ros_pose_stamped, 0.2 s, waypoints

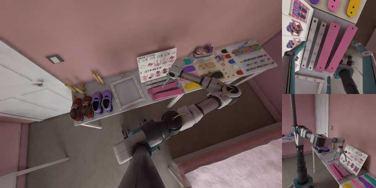R 363 -505 154, -1 0 -100, -94 34 1, 175, tips 0 -96 200, 83 48 200, -83 48 200. Base. Camera 35 -37 1148, 32 -15 -93, -44 -90 -1
pose: {position: {x: 0.3626, y: -0.5046, z: 0.1542}, orientation: {x: 0.575, y: -0.818, z: -0.004, w: 0.001}}
gripper: {position: 0.1749}
thumb: {thumb_x: 0.0000, thumb_y: -0.0962, thumb_z: 0.1996}
index: {index_x: 0.0832, index_y: 0.0480, index_z: 0.1996}
middle: {middle_x: -0.0832, middle_y: 0.0480, middle_z: 0.1996}
base: {forward: 0.0000, left: 0.0000, turn_left: 0.000}

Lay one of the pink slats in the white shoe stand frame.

pose: {position: {x: 0.3620, y: -0.4970, z: 0.1397}, orientation: {x: 0.645, y: -0.764, z: 0.000, w: 0.000}}
